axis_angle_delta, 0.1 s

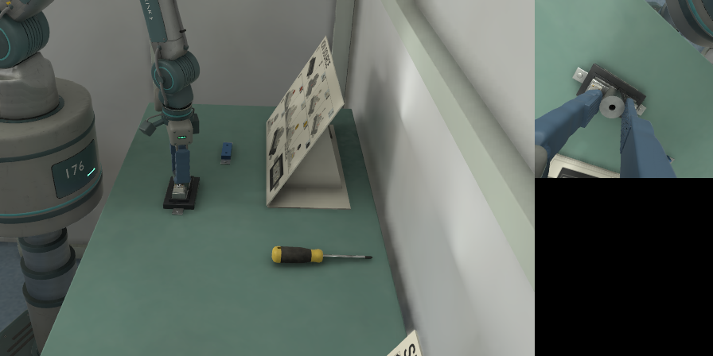R 382 92 883, -7 8 -99, -65 75 10, 35. Camera 1051 -894 1601, -35 77 -53, 90 43 3

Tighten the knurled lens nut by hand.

position: 0.8 0.4 0.0; rotation: 0.00 -0.02 -1.00 28.0; gripper: 0.0
